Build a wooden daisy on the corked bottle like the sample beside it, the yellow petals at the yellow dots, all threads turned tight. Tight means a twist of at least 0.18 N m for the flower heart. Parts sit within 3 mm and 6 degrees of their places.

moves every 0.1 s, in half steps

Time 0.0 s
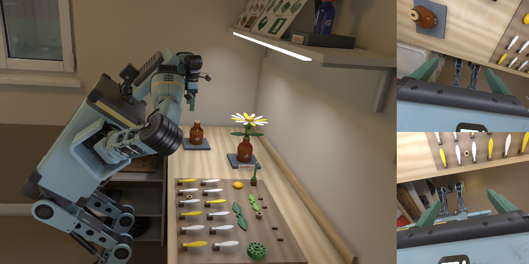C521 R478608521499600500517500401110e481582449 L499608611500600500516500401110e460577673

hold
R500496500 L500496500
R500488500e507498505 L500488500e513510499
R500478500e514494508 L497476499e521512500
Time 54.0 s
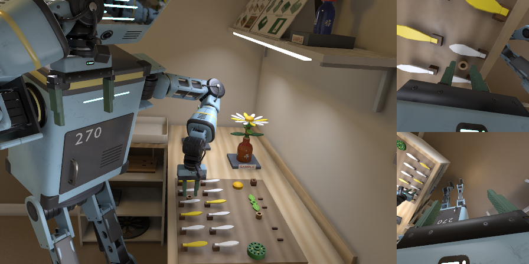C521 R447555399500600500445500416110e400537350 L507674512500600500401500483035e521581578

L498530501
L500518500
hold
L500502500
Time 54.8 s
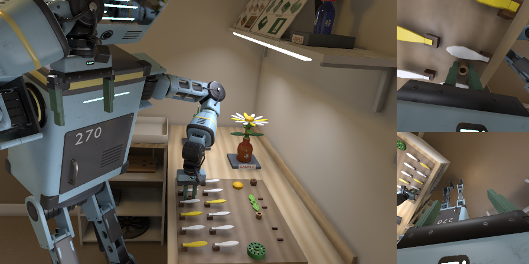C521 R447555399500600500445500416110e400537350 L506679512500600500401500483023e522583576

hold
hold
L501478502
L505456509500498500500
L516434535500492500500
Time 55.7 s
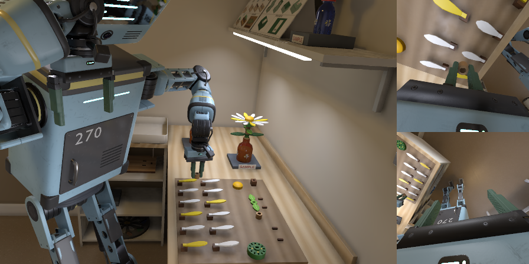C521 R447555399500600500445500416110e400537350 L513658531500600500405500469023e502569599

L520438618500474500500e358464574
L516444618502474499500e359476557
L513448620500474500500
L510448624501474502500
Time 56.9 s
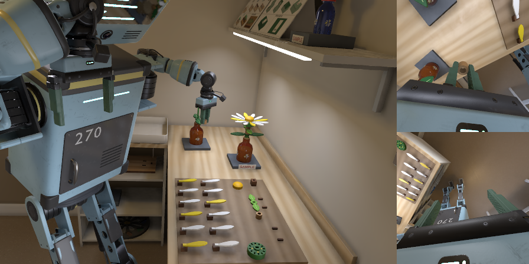C521 R447555399500600500445500416110e400537350 L520626611500600499437500422023e443556614

L496462628503476501500e502496499
L494462629503474501500
L495464626502474499500
L495466621502476499500
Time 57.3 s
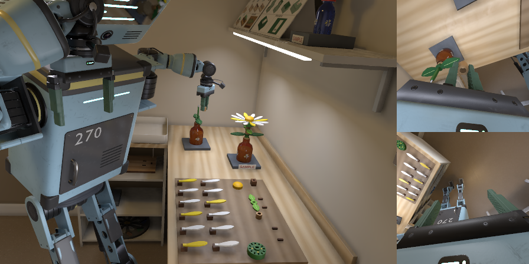C521 R447555399500600500445500416110e400537350 L519618639500600499453500412023e445555614

L496470611502480499500
L494484589503484501500
L497498562503488501500
L500506532
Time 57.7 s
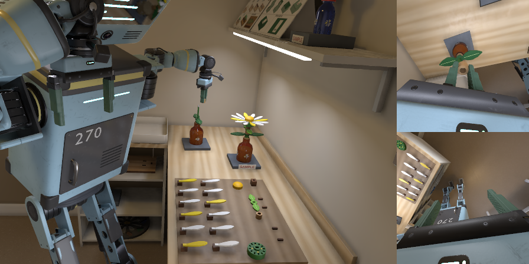C521 R447555399500600500445500416110e400537350 L517614658500600500464500407023e453556614

L502510511
hold
hold
L500500500
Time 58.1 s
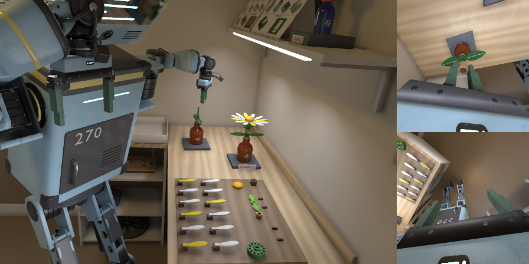C521 R447555399500600500445500416110e400537350 L518615659500600500465500406023e454556614

hold
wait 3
L488506503
L475512505
L469518507
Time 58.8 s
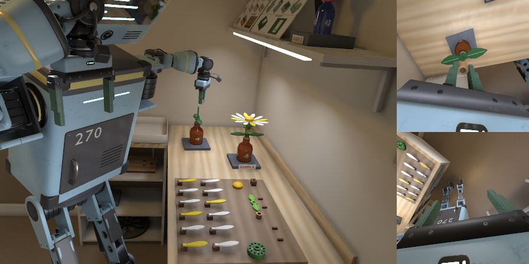C521 R447555399500600500445500416110e400537350 L514617660500600501465501406023e452556615

L474522504
L485522502
L496522500
L500520500
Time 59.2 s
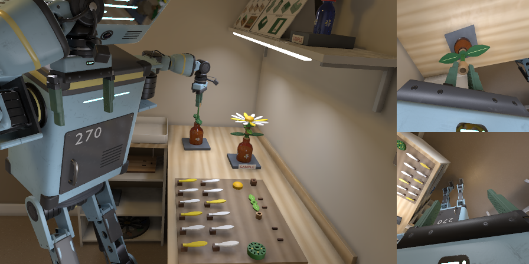C521 R447555399500600500445500416110e400537350 L511621661500600500465501406023e449558615

L500514500
L500508500
hold
hold
hold
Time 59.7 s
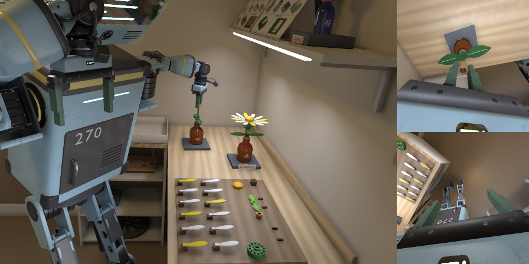C521 R447555399500600500445500416110e400537350 L512623661500600500465501406023e449559615

L500512500
L500528500
L500546500
L500556500
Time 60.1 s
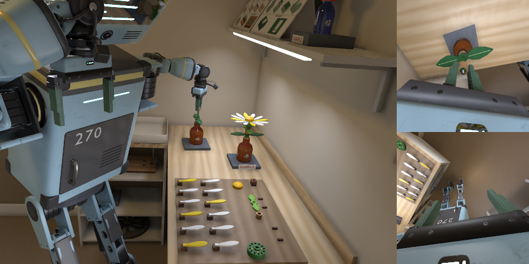C521 R447555399500600500445500416110e400537350 L512629661500600500465501406023e450562615

L500552500
L500542500
L500528500
L500518500500500500510
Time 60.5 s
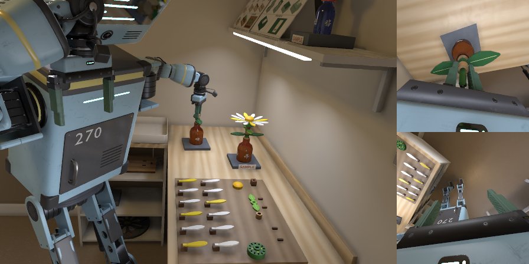C521 R447555399500600500445500416110e400537350 L512638661500600501465501406023e451566615

L500508500498500501509
hold
L500500500
hold
hold
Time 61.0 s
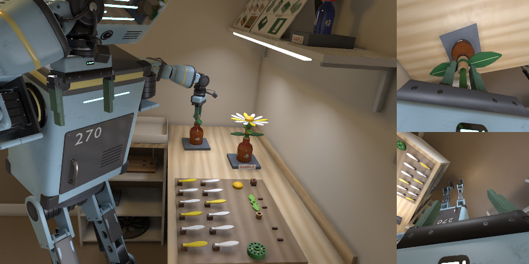C521 R447555399500600500445500416110e400537350 L512639661500600500465500406032e452566615

L500480500
L502454499
L504420491
L507394477500504500500
